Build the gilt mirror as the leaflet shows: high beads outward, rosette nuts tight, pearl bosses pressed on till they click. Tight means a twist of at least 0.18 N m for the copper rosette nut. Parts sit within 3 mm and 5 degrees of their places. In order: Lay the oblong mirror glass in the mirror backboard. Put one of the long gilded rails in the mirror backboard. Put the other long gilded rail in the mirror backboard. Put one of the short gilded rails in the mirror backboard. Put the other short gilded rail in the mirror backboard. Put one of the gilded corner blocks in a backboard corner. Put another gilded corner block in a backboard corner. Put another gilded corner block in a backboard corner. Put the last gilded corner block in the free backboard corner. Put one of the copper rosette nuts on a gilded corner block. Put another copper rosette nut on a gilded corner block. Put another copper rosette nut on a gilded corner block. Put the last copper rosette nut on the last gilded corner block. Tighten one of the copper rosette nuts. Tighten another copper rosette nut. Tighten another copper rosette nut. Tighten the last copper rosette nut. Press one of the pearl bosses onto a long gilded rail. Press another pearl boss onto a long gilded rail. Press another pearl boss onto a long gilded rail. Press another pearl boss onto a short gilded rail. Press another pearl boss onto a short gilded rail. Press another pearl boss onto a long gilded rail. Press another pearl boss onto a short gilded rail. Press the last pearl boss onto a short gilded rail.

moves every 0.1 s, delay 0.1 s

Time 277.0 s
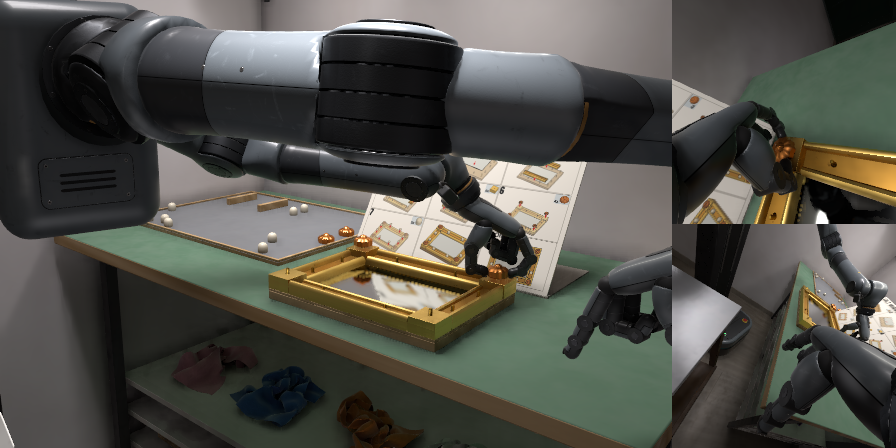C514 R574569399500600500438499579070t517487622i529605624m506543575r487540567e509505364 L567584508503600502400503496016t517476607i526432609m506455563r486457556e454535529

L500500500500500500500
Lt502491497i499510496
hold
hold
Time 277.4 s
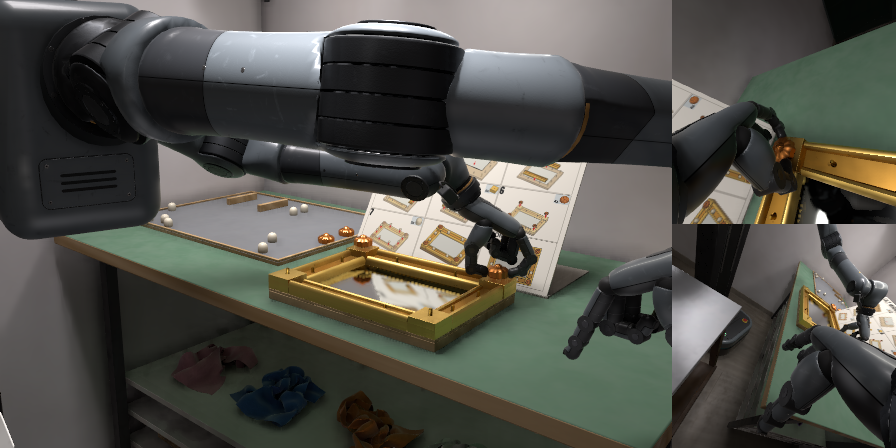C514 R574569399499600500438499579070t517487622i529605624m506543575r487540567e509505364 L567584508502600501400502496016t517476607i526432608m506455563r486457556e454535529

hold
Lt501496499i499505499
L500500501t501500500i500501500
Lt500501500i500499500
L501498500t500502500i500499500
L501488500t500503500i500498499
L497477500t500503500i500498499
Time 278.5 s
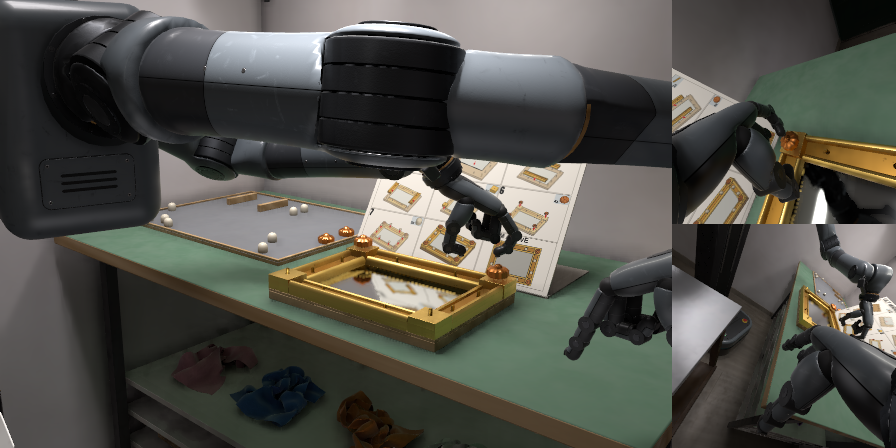C514 R574569399499600500438499579070t517487622i529605624m506543575r487540567e509505364 L556575507502600502400502490027t517483608i527425609m506456568r487458560e449538536

L447499505500491501500m500500505r500501505e465520522
L448500509500490501500m500500504r500501504e465516520
L449500514500489501500e463515518
L450500520500489502500e462513517
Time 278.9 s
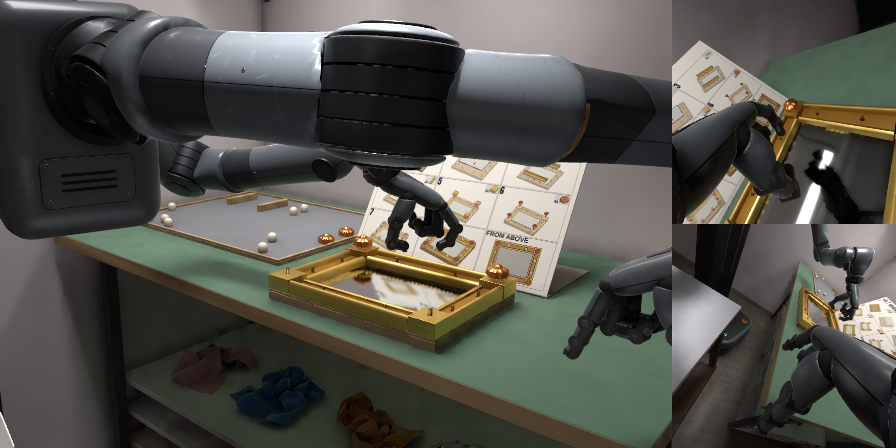C514 R574569399499600500438499579070t517487622i529605624m506543575r487540567e509505364 L533574510503600502403503476027t517483608i527424609m506456574r487459566e433547546

L454501528500489502500m500500501e462509516
L459501535500488501500e461505516
L465501540500488501500
L470501545500489501500
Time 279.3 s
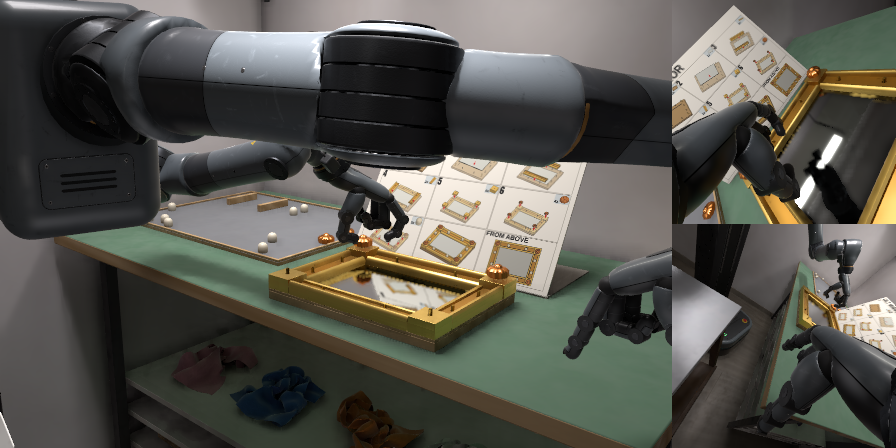C514 R574569399499600500438499579070t517487622i529605624m506543575r487540567e509505364 L512574525502600502410503457027t517483608i527424609m506456575r487459567e411552555

L475501548500490501500
L479501549500491501500
L483501550500491501500e473490512
L485501552500492501500
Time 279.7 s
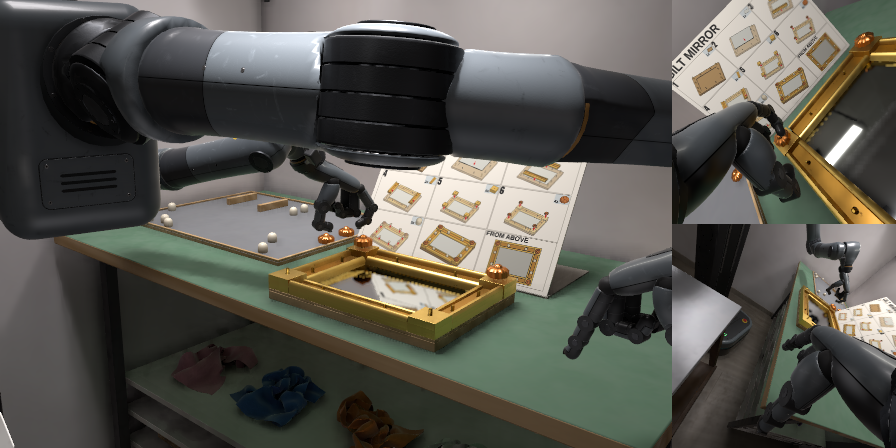C514 R574569399499600500438499579070t517487622i529605624m506543575r487540567e509505364 L503574544502600501416502446027t517483608i527424609m506456575r487459567e400551559

L488501552500492500500
L489501552500492500500
L490503552500493500500
L492506552501494500500
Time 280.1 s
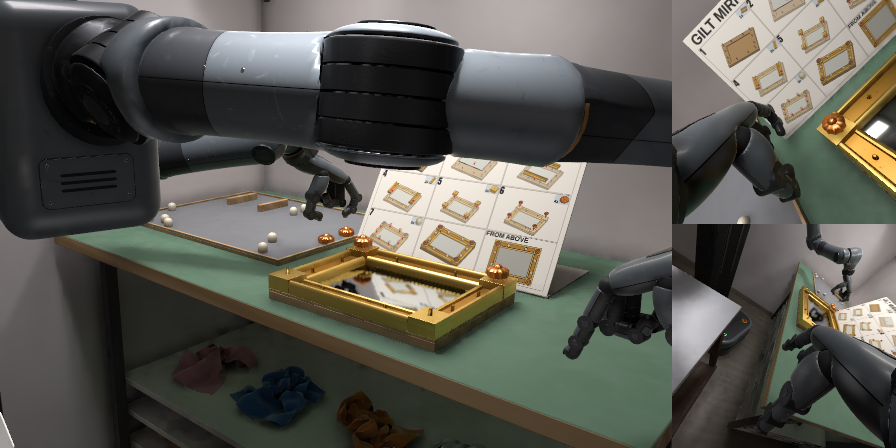C514 R574569399499600500438499579070t517487622i529605624m506543575r487540567e509505364 L498575567501600501423501437027t517483608i527424609m506456575r487459567e390546563

L493511549501494500500e492492505
L494516544500494500500
L496520531500496500500
L498521517
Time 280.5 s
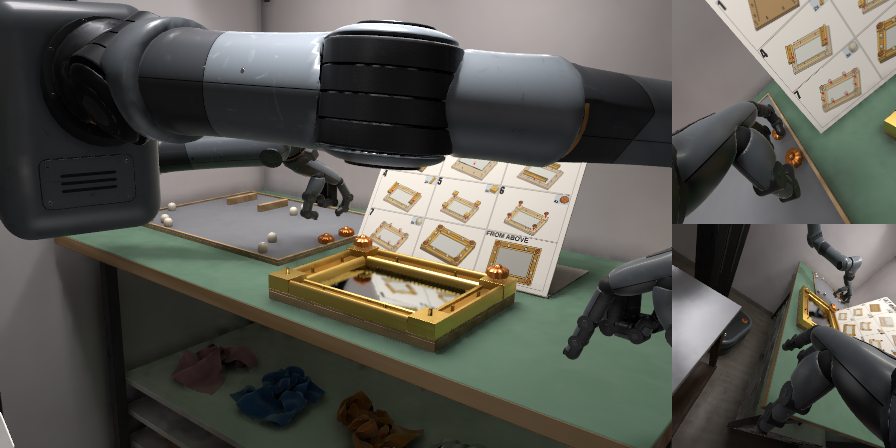C514 R574569399499600500438499579070t517487622i529605624m506543575r487540567e509505364 L495580588501600501429501430027t517483608i527424609m506456575r487459567e386543565

L499513506
L500504501
hold
hold
L500504500501499499500
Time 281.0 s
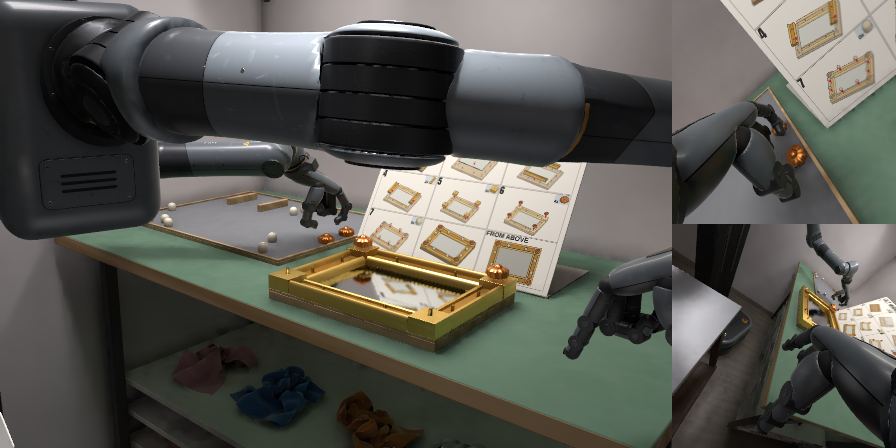C514 R574569399499600500438499579070t517487622i529605624m506543575r487540567e509505364 L494585591501600501429501430027t517483608i527424609m506456575r487459567e386544564

L501508500
L501513500
L501515500
L500515500
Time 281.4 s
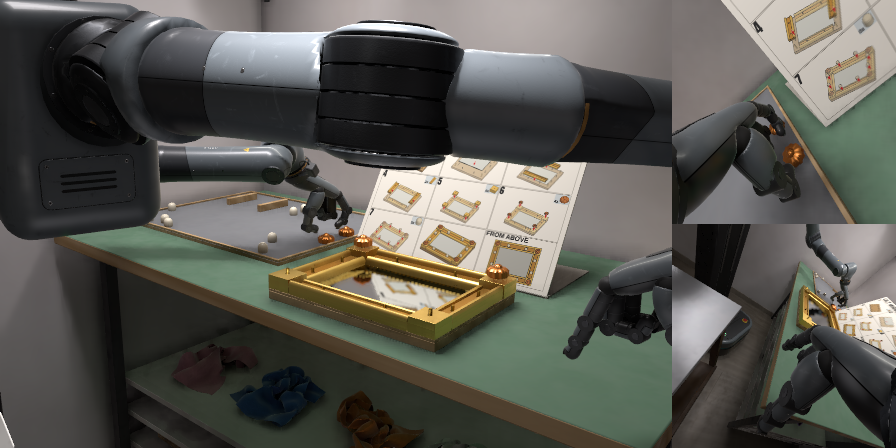C514 R574569399499600500438499579070t517487622i529605624m506543575r487540567e509505364 L495588591501600502429502429027t517483608i527424609m506456575r487459567e386546563

L499512500
L499507500
L500504500
hold
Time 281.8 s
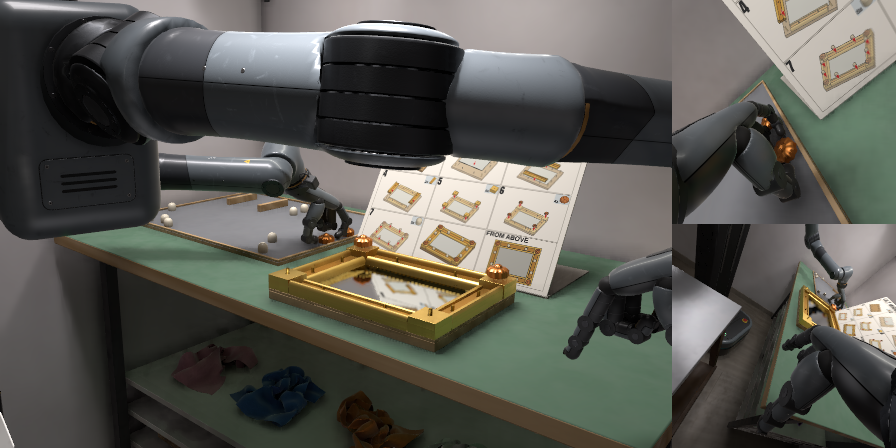C514 R574569399499600500438499579070t517487622i529605624m506543575r487540567e509505364 L495593591501600502429502429027t517483608i527424609m506456575r487459567e386547562

hold
hold
Lt500494500i500505500
Lt500490500i499510500
Lt500496499i500504499m500500499r500500499
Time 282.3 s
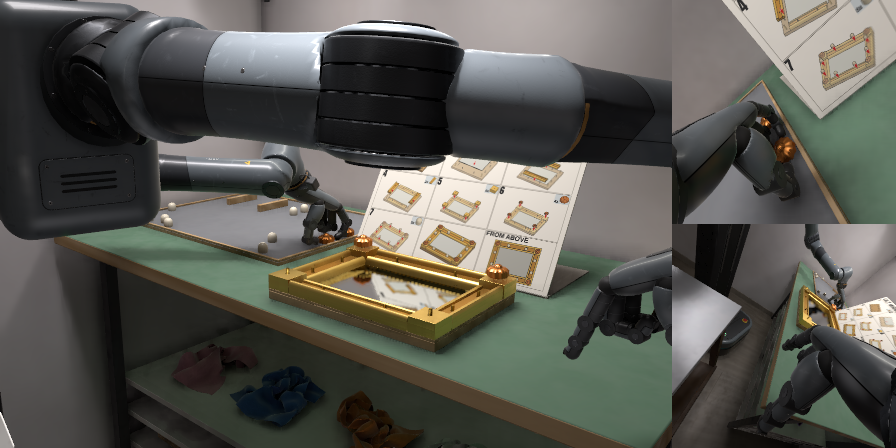C514 R574569399499600500438499579070t517487622i529605624m506543575r487540567e509505364 L495594591501600502429503429022t517480608i526427609m506456575r487459567e386548562

Lt500502500i500501500m500501500r500501500
Lt500498499i499505498m500500499r500500499
Lt501491498i499512496m500500497r500500497
Lt502484495i499516493m500500497
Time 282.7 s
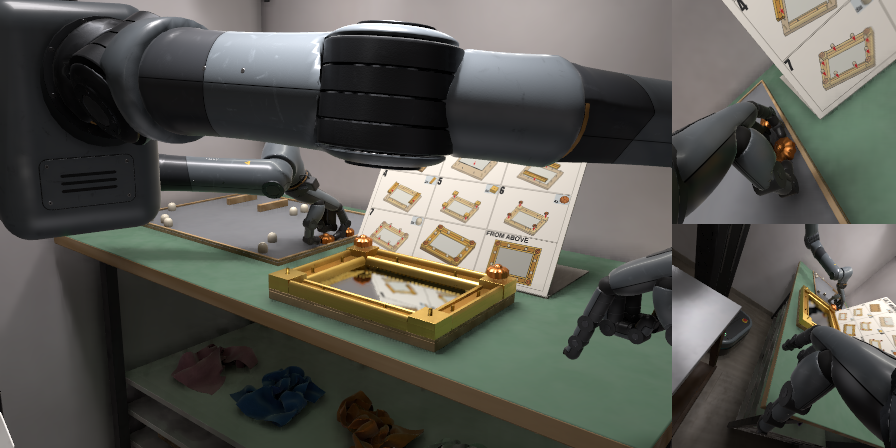C514 R574569399499600500438499579070t517487622i529605624m506543575r487540567e509505364 L495594591501600502429503429018t517478607i526432608m506456574r487460566e386548562

Lm500500497r500500497
Lt502484495i499515494m500500497r500500497
Lt502485496m500500497
Lt503487496i499514494m500500497r500500497
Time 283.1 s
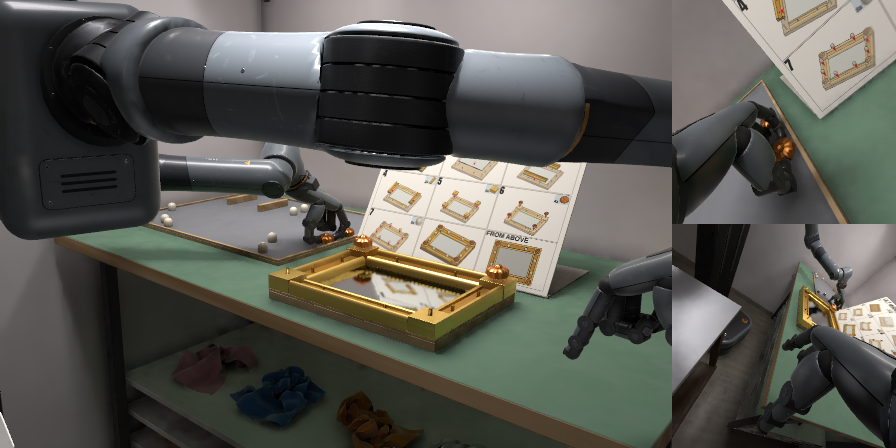C514 R574569399499600500438499579070t517487622i529605624m506543575r487540567e509505364 L495594591501600502429503429015t516476607i526433609m506456570r487459562e386548562

Lt503488496i499513494m500500497
L500494500t503489497i499512495m500500497r500499497
L500482500t503491497i499511495m500500497
L500469496500501500500i499511496m500500497r500499498
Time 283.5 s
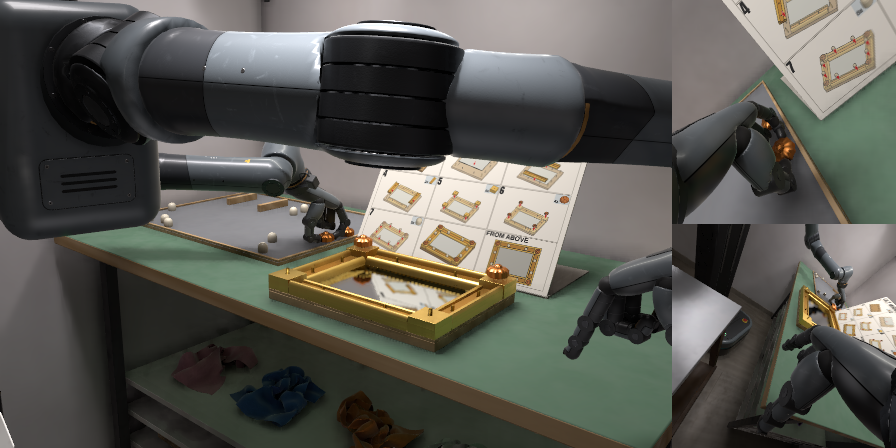C514 R574569399499600500438499579070t517487622i529605624m506543575r487540567e509505364 L495592591501600502429502429015t516476608i526432609m506456566r487459558e386547562

L500460490500503500500t502492497i499510496m500499498r500499499e499486509
L502462478500507500500r500499499e500487508
L505474463500510500500e501494504
L507486453500512500500t502493498i499510496
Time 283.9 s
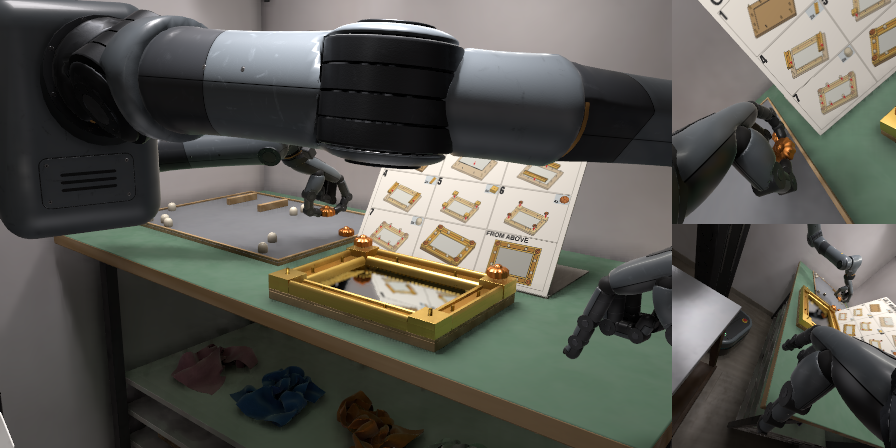C514 R574569399499600500438499579070t517487622i529605624m506543575r487540567e509504364 L496576583502600502424503435016t516476608i526432609m506455564r486458557e386543565

L508494450500514501500
L509498449500515501500i499509496
L509499449500515500500
L510499449499514500500
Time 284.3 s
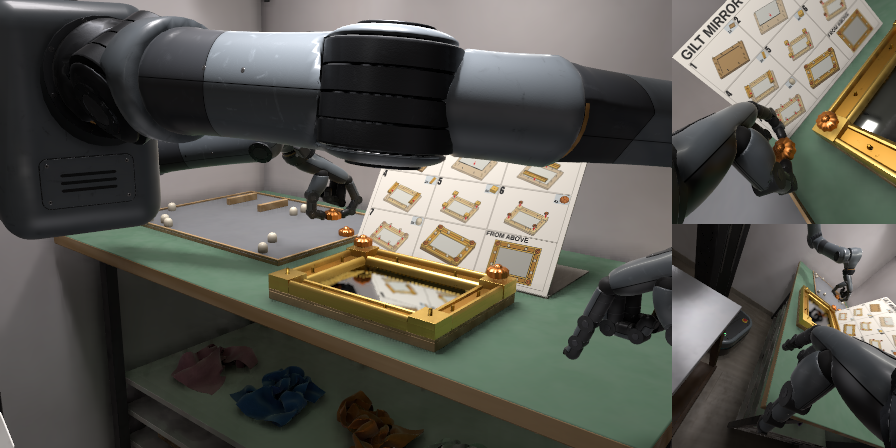C514 R574569399499600500438499579070t517487622i529605624m506543575r487540567e509505364 L499574561502600503412503452016t517476608i526432609m506455564r486457557e388544564

L511500449499514500500
L513500450500515500500
L514500450500515500500
L515499450500515500500e525503495
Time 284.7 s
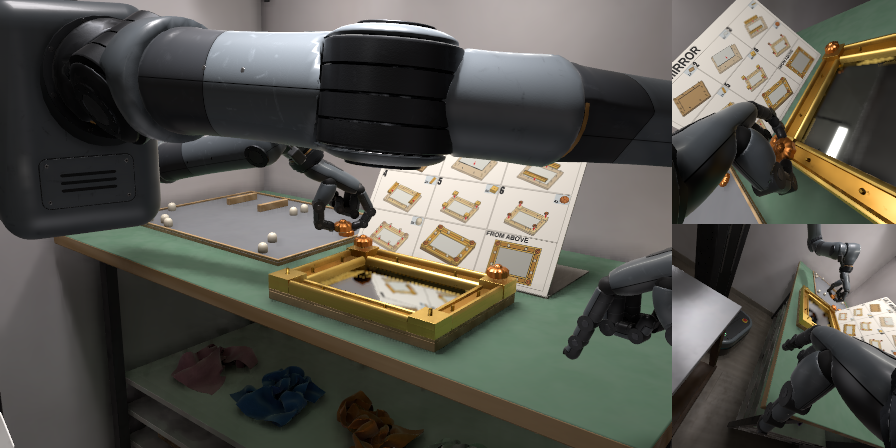C514 R574569399499600500438499579070t517487622i529605624m506543575r487540567e509505364 L504574538502600502404502473016t517476608i526432609m506455564r486457557e396547562

L515499450499515500500
L516499451499515500500
L518499451500515500500
L519499452500515500500
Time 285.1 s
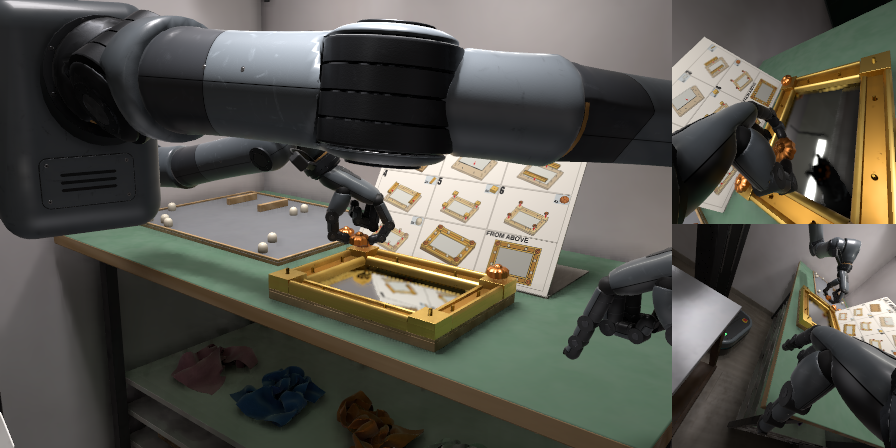C514 R574569399500600500438499579070t517487622i529605624m506543575r487540567e509504364 L511574516502600502400502496016t517476608i526432609m506455564r486457557e408549558

L520499452499515500500
L521500452499515500500
L521499452499515499500
L522499453500515499500
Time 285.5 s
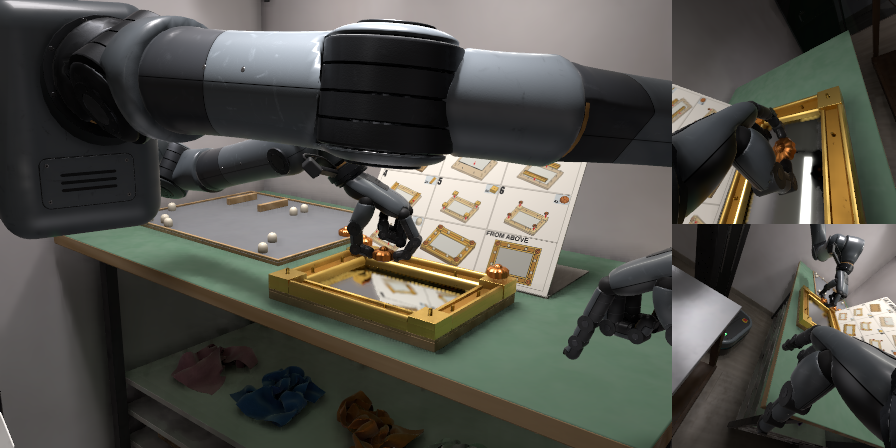C514 R574569399500600500438499579070t517487622i529605624m506543575r487540567e509504364 L521575495501600501402501519016t517476608i526432609m506455564r486457557e423549551

L524500454500514500500
L525501455499514500500
L524504457499514499500
L518510468499510499500
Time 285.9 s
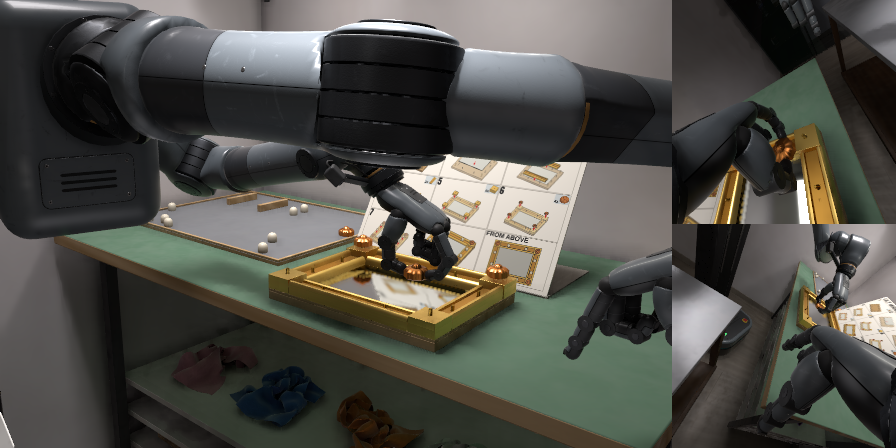C514 R574569399500600500438499579070t517487622i529605624m506543575r487540567e509504364 L531575474501600501408500540016t517476608i526432609m506455564r486457557e439546541

L509518485
L502517497500501499500
hold
L500502501
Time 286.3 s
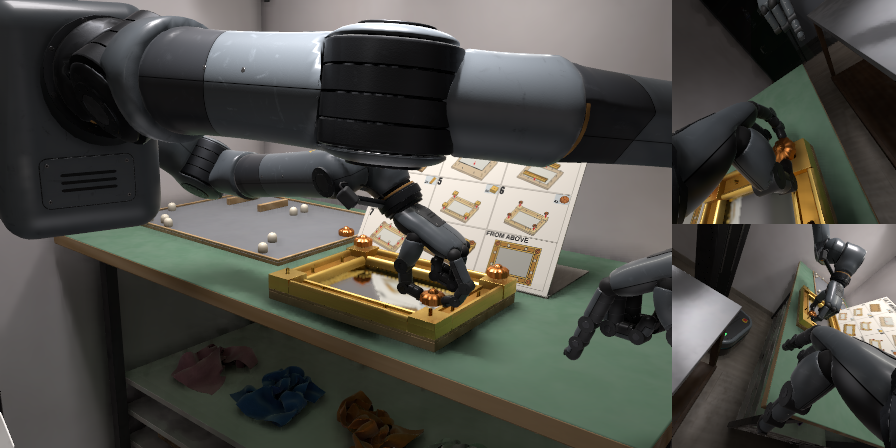C514 R574569399499600500438499579070t517487622i529605624m506543575r487540567e509504364 L535581468502600502411501547016t517476608i526432609m506455564r486457557e444546534

hold
hold
L500501501499500500500
L499503501
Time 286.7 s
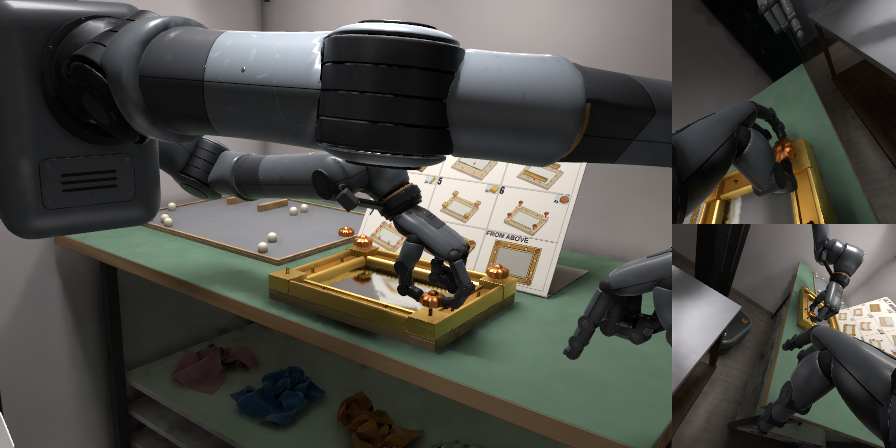C514 R574569399499600500438499579070t517487622i529605624m506543575r487540567e509504364 L535582468502600501411501546016t517476608i526432609m506455564r486457557e443546534

L499504500
L500503500
L500502500
L500502500
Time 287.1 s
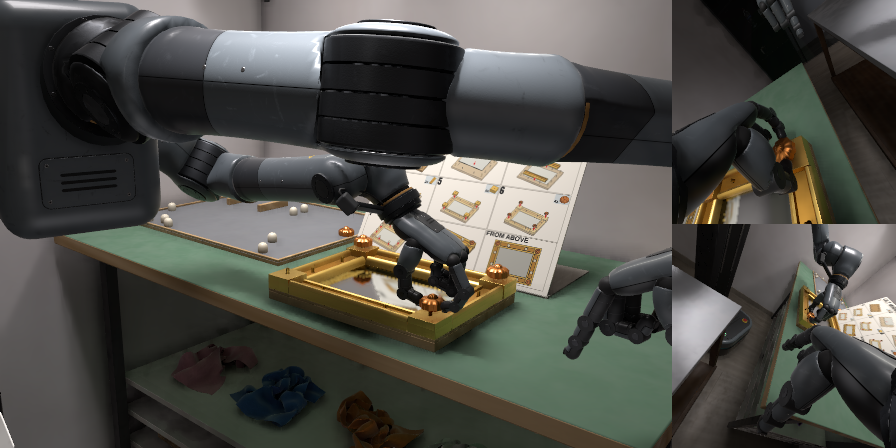C514 R574569399499600500438499579070t517487622i529605624m506543575r487540567e509504364 L535583468502600501411501546016t517476608i526432609m506455564r486457557e443546534

L499503500
L499504500
L500500500
Lt502492497i499510496
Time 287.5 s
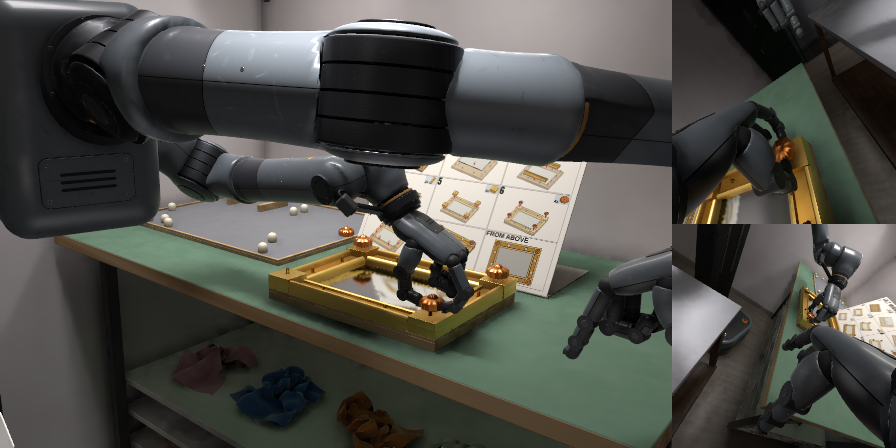C514 R574569399500600500438499579070t517487622i529605624m506543575r487540567e509504364 L535583468502600501411502546016t517476607i526432608m506455564r486457557e443547534

hold
hold
hold
hold
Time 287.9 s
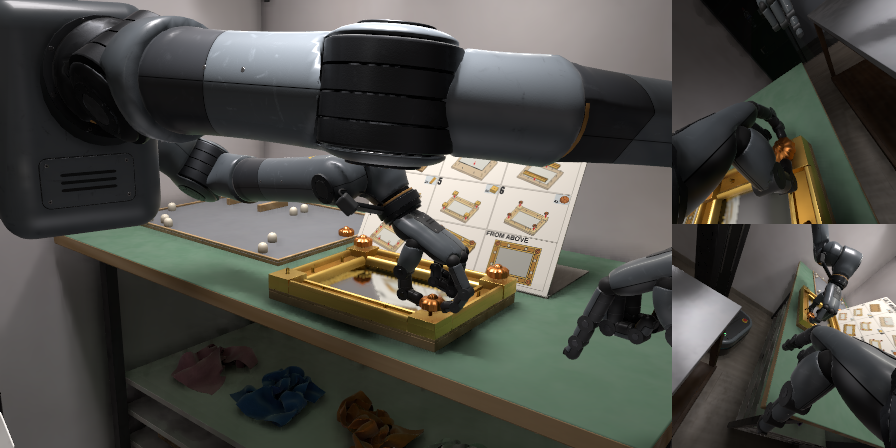C514 R574569399499600500438499579070t517487622i529605624m506543575r487540567e509505364 L535583468502600501411501546016t517476607i526432609m506455564r486457557e443547534

L499501501
L499502501t502491498i499511496
L499502501
L498502501
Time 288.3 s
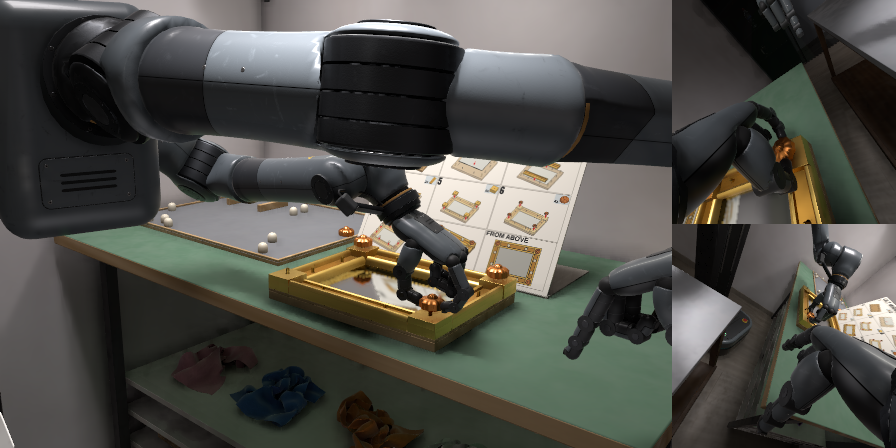C514 R574569399499600500438499579070t517487622i529605624m506543575r487540567e509504364 L535583468502600500411501546016t517476607i526432609m506455564r486457557e443547535

hold
L499501500
L499500499
L500500499
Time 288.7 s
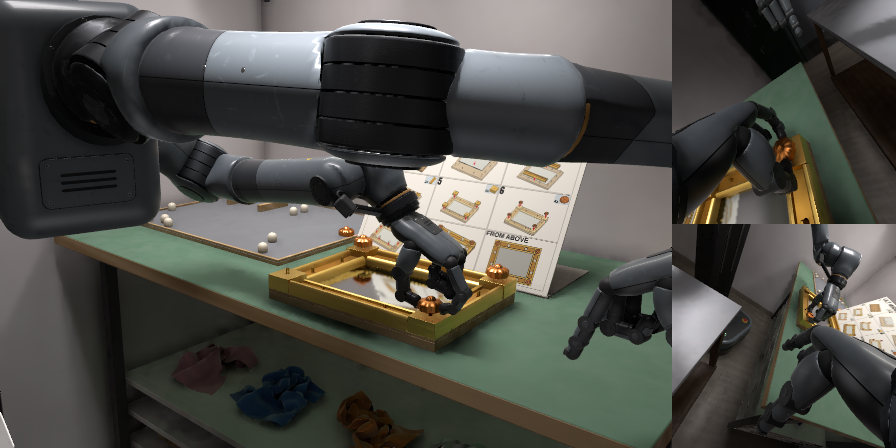C514 R574569399499600500438499579070t517487622i529605624m506543575r487540567e509504364 L534584468502600501411501546016t517476608i526432609m506455564r486457557e442547535

L500500498
hold
L501499499t502492497i499510496
L502499500
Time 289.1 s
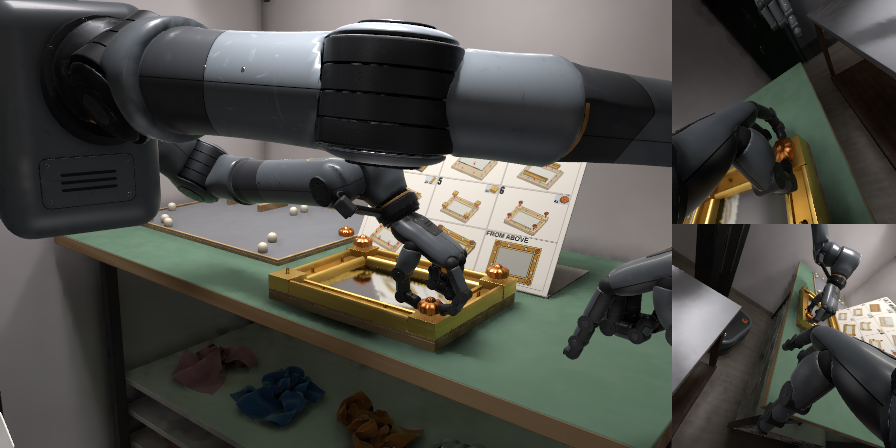C514 R574569399499600500438499579070t517487622i529605624m506543575r487540567e509504364 L534584468502600501411501546016t517476608i526432609m506455564r486457557e442547534

hold
L501499500
hold
L500499501
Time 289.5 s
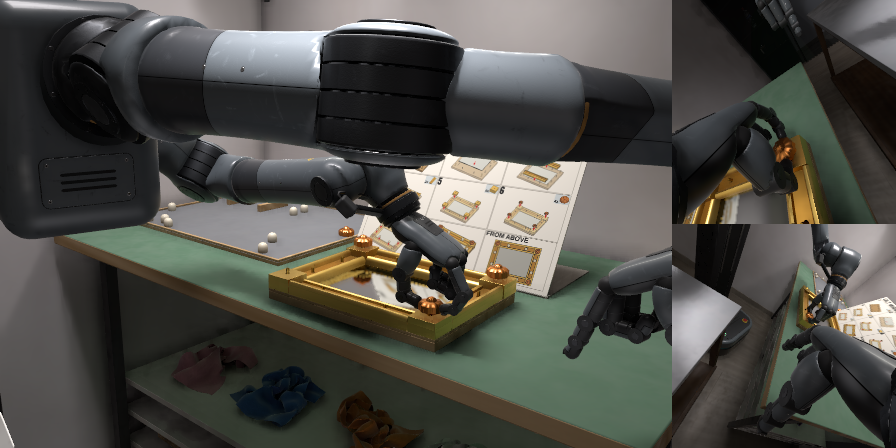C514 R574569399499600500438499579070t517487622i529605624m506543575r487540567e509504364 L535584468502600501411501546016t517477608i526432609m506455564r486457557e443547534

hold
L500500500
hold
hold
hold
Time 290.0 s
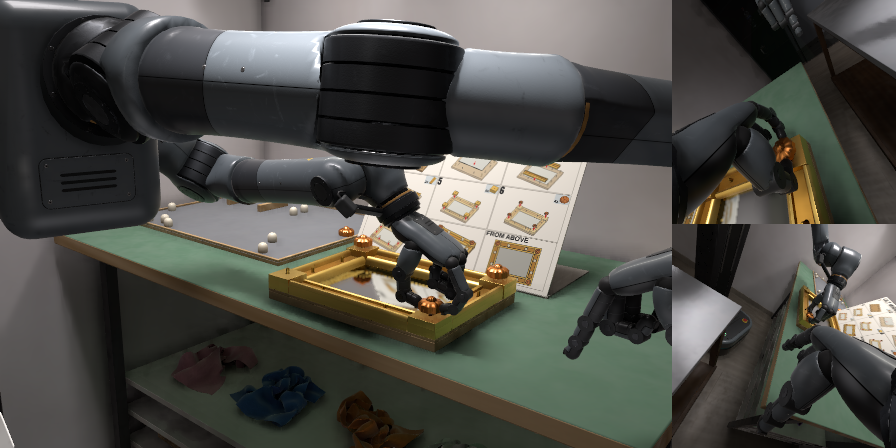C514 R574569399499600500438499579070t517487622i529605624m506543575r487540567e509504364 L535584468502600501411501546016t517476608i526432609m506455564r486457557e442547534

L500501500
L500502500
L500502500
L500502500
L500503500
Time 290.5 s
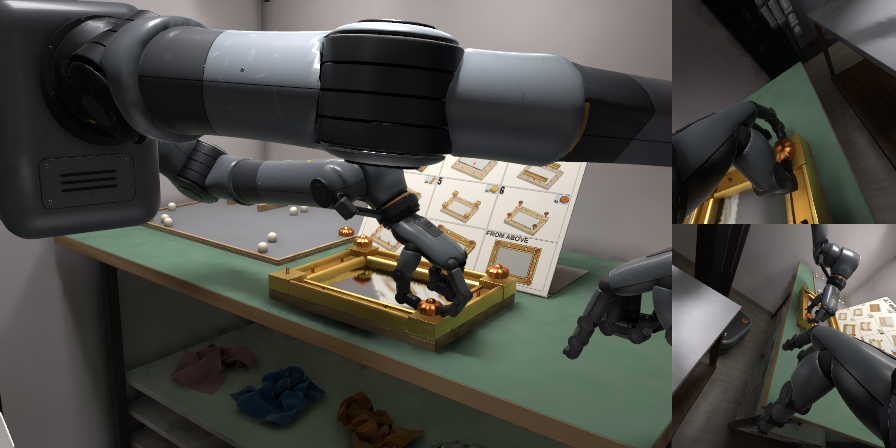C514 R574569399499600500438499579070t517487622i529605624m506543575r487540567e509504364 L534585468502600501411501546016t517477608i526432609m506455564r486457557e442547534

hold
L500500500
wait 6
L501500500t501496499i500505498
Lt500501500i500501500
Li500499500
L500498500t500502500i500499500
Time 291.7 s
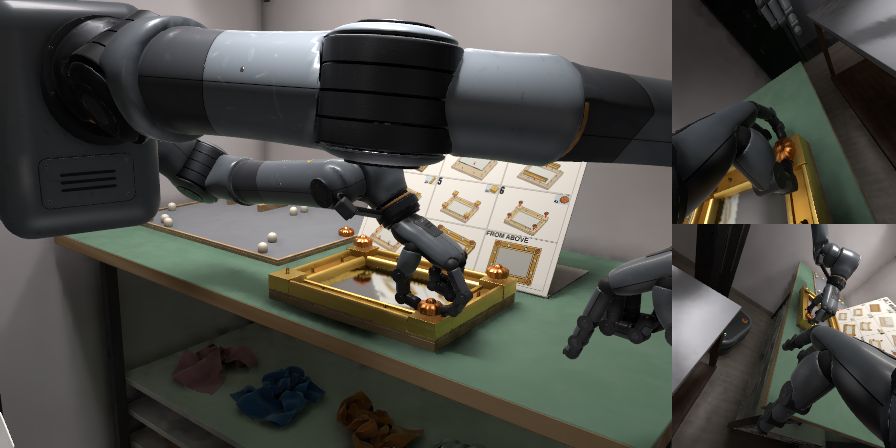C514 R574569399500600500438499579070t517487622i529605624m506543575r487540567e509504364 L534585468502600501411501546017t517477608i526432609m506455564r486457557e442547534

L500488500t500502500i500498500
L498477503t500503500i500497500
L487477515501496500500t500505500i501493500m500501505r500501504
L475484527502491499500i500495500m500502507r500501505
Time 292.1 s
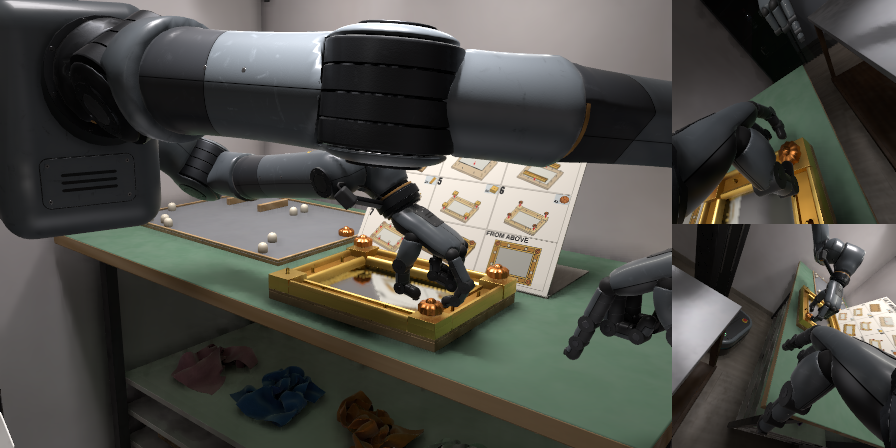C514 R574569399499600500438499579070t517487622i529605624m506543575r487540567e509504364 L534580468502600500411501546021t517480608i526429609m506455564r486457557e443546535

L468491536503488499500t500502500m500501507r500501505
L465497540503487499500m500500506r500501505
L466500542503486499500r500501505
L467500542503486499500m500499503
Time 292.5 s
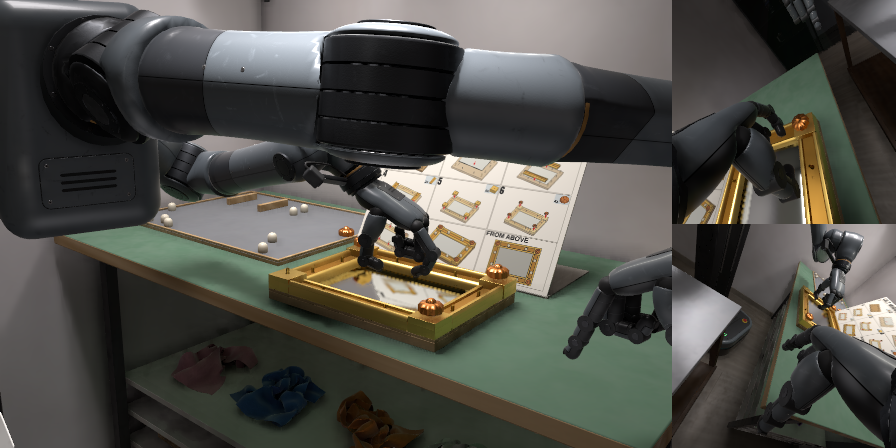C514 R574569399499600500438499579070t517487622i529605624m506543575r487540567e509505364 L519575485504600505404503529027t517484608i527424609m506457573r487459564e426550548

L468501543504485500500
L470501544504485500500m500500501e463500519
L472501546504484500500e464497517
L474501547504483500500e464497514
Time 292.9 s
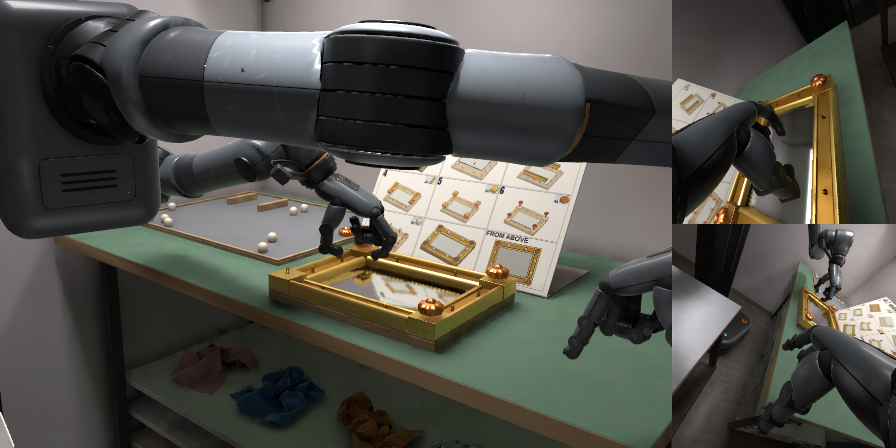C514 R574569399499600501438499579070t517487622i529605624m506543575r487540567e509505364 L507575501504599509401503510027t517484608i527424609m506456575r487460566e413551554

L476501548504483500500e466496512
L479501549505483500500e469494510
L483501550505483500500e474493508
L486501552505482501500e479492507
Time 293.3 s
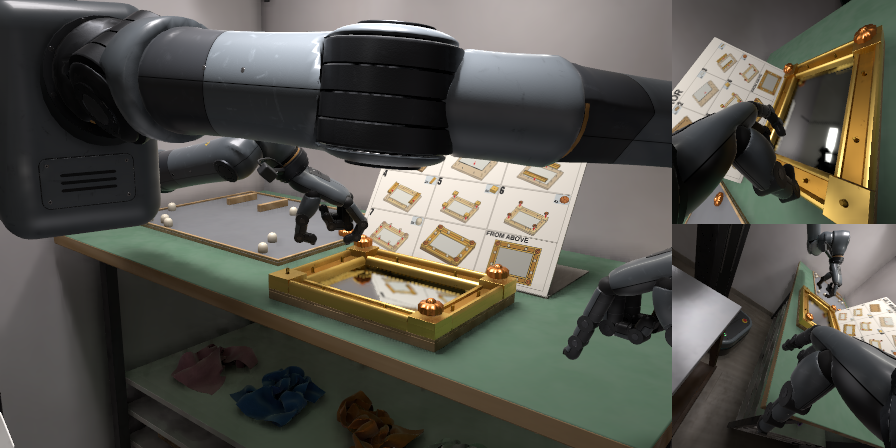C514 R574569399499600500438499579070t517487622i529605624m506543575r487540567e509504364 L497574523502599516401505485027t517484608i527424609m506456575r487460566e398550560

L490501553504482501500e484493506
L494501552504483501500e490493505
L497501552505483501500e496493505
L501500552505483501500
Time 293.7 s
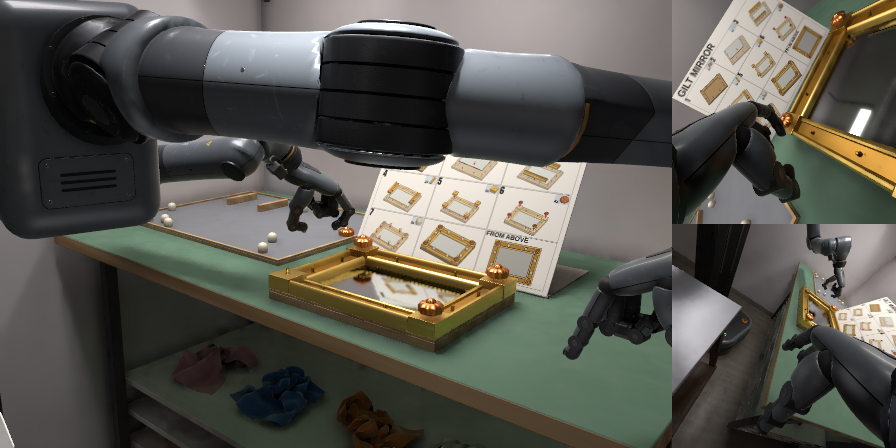C514 R574569399499600500438499579070t517487622i529605624m506543575r487540567e509505364 L492575546497598521409506459027t517484608i527424609m506456575r487460566e390546563

L505500553504483502500
L508501552504484502500
L510501551504485501500
L512501551503485501500
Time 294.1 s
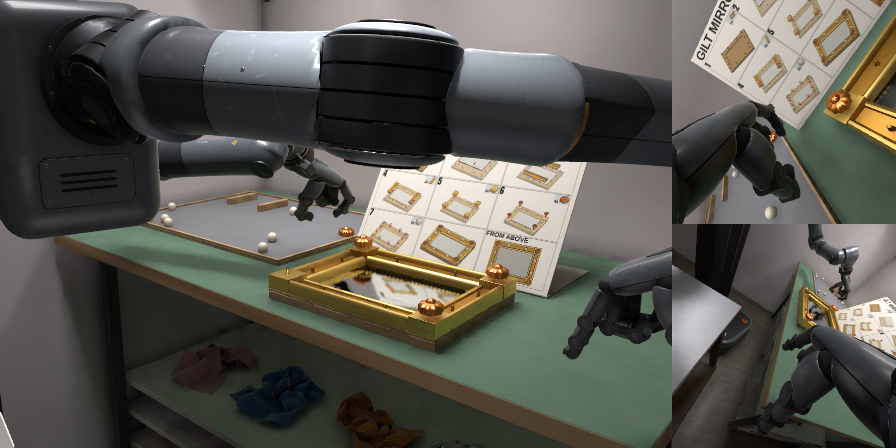C514 R574569399500600500438499579070t517487622i529605624m506543575r487540567e509504364 L494575569489596525422507438027t517484608i527424609m506456575r487460566e393544564

L515501550503485502500
L517503549503486502500e528492502
L518508547503488502500
L517514542503489501500
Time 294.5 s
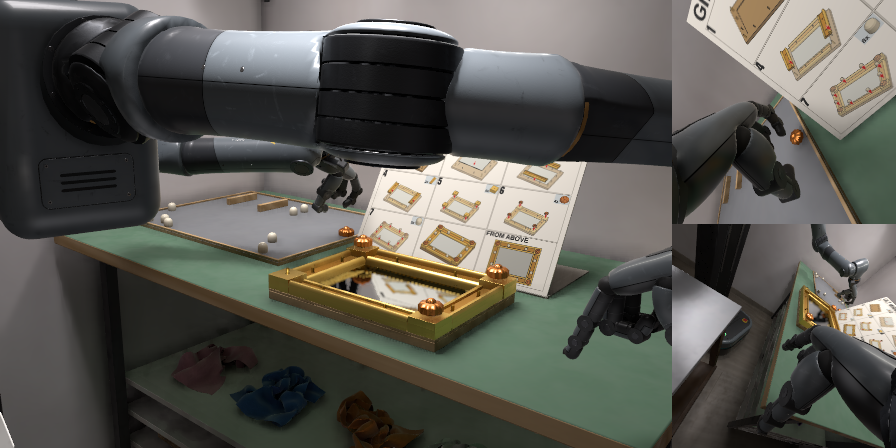C514 R574569399500600500438499579070t517487622i529605624m506543575r487540567e509505364 L500575592480595526438508422027t517484608i527424609m506456575r487460566e404542565

L512518529502492501500
L507520516502496500500
L503512506
hold
